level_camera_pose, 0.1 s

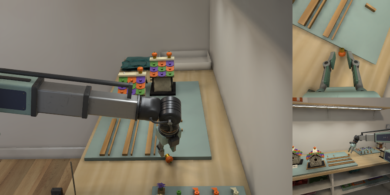R 38 668 1202, -4 86 50, 90 -19 39, 34. Base. Camera 730, -2 36 93, 100 5 0
R510667551496586550590481539034 B500500500

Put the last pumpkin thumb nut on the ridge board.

R510668551496586550590482539034
